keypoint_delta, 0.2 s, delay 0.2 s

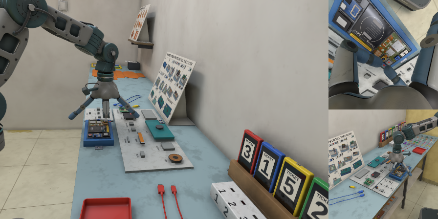R -196 347 844, 2 100 1, -27 0 96, 10, tips 0 -15 128, 124 0 138, 0 14 128, -124 0 138. Camera 389, 3 31 95, 99 -11 0

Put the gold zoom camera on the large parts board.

R499510501502501495500501504t500500500i500500500m500500500r499500499
